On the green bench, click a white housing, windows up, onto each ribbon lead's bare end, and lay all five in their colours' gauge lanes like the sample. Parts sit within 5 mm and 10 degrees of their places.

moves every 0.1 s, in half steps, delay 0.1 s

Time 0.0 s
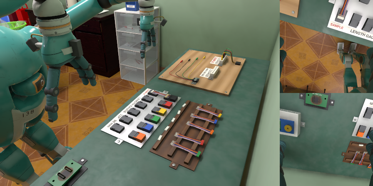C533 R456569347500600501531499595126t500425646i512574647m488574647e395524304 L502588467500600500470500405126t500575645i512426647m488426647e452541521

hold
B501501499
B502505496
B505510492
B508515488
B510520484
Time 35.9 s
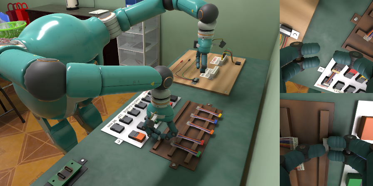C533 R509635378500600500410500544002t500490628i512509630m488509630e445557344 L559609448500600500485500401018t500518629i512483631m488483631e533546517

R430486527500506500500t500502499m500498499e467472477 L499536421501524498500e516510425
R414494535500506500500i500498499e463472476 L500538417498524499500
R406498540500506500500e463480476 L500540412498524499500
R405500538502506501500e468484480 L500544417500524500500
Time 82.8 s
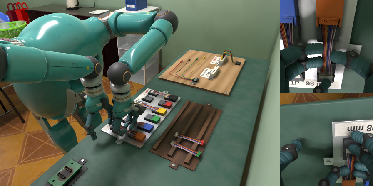C533 R458632387506600492556503583075t500453646i512546647m488544646e422541333 L480636387502600500447501415008t500513630i512488631m488489631e520555445

R524502483m500502501
hold
Rm500503501
hold
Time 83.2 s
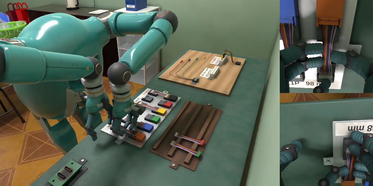C533 R459632387505600493554503584075t500453646i512546647m488544646e421541332 L480636387502600500447501415008t500513630i512488631m488489631e520555445

hold
R512502494m500503501 L500502500
R499502502m500504501 Lt500498499m500502499
R493500507 L500500500t500499500i500501500m500501500
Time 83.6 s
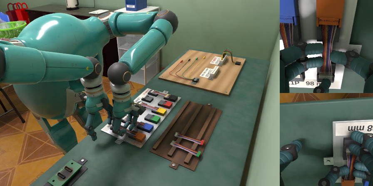C533 R458632387506600492555503584076t500453646i512546647m488545647e421541332 L480636387502600500447501415008t500513630i512488631m488489631e520555445

R487500508 Lt500501500i500499500m500499500
R487496508m500503500 Lt500502500i500498500m500498500
R490490510 L501498498t500504500i500496500m500496500
R506486523m500499500 L501492498t500504500i500495500m500495500
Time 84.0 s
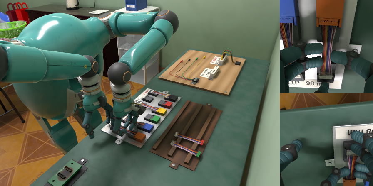C533 R456631389507599491557503582077t500453646i512546647m488548647e422541333 L480636387502600500447501415010t500515630i512487631m488488631e520555445

R521488539e544482531 L506484499
R538492558m500498500 L531482495
R551496577m500498499 L558482490500498500500
R557500589 L579488485
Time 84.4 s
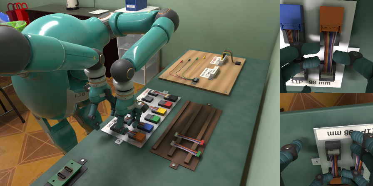C533 R462629399507599491558504582077t500453646i512546647m488547647e431538339 L485633386502600500447501415018t500518630i512483631m488483631e521554446

R556502591 L589496481499498502500
R556500591e573504580 L594500480499496502500
R556500591e564500584 L598500478
R552500586 L595500479500498500500
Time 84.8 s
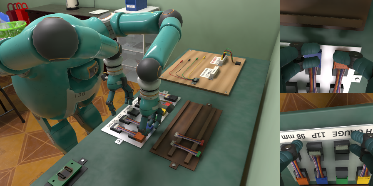C533 R474629419506599491558504582076t500453646i512546647m488546646e450539357 L505632382501600500449501414018t500518630i512483631m488483631e525556451

R547500579 L593500479500498500500
R539500564 L593504479500498500500
R528500544 L588506479498498499500
R514500522 L573508483498496499500
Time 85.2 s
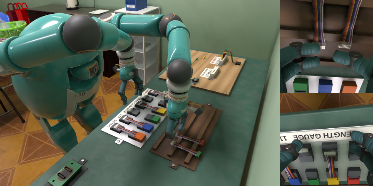C533 R483629435506599491558504582076t500453646i512546647m488546646e460542373 L526632378500600501450500413018t500518630i512483631m488483631e525560451

L554508489
L528506495
R500500500
hold
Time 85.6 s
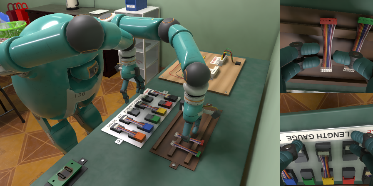C533 R484629437506599491558504582076t500453646i512546647m488546646e461542375 L535633376500600500451500413018t500518630i512483631m488483631e524563449

hold
L501508498500498500500
L501516498500496500500
L500516500
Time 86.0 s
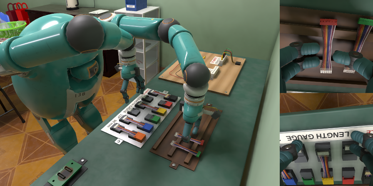C533 R484629437506599491558504582076t500453646i512546647m488546646e461542375 L535635376500600500452500412018t500518630i512483631m488483631e524564449

L499510502
L499508502
L500506500
hold
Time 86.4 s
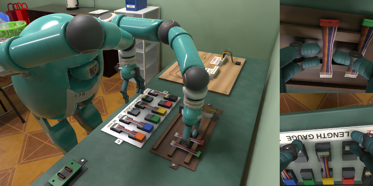C533 R484629437506599491558504582076t500453646i512546647m488546646e461542375 L535637376500600500453500412018t500518630i512483631m488483631e524565449

hold
Lt500494500i500504500m500505500
L500500500t500493500i500505500
Li500505500m500506500
Lt500496500i500505500m500506500
